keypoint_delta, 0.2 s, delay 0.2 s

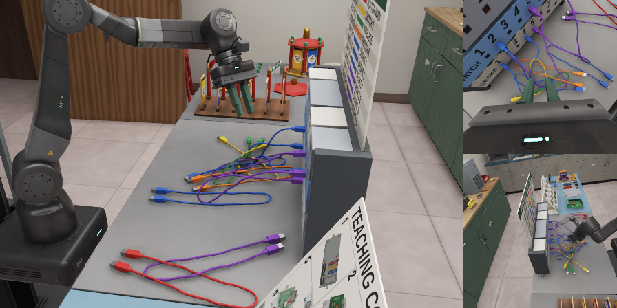R 36 421 1002, 30 86 -42, -81 0 -58, 23. Base. Camera 591, 0 48 88, 100 0 0

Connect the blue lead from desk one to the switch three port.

R492503495446502458430502501 B500500500
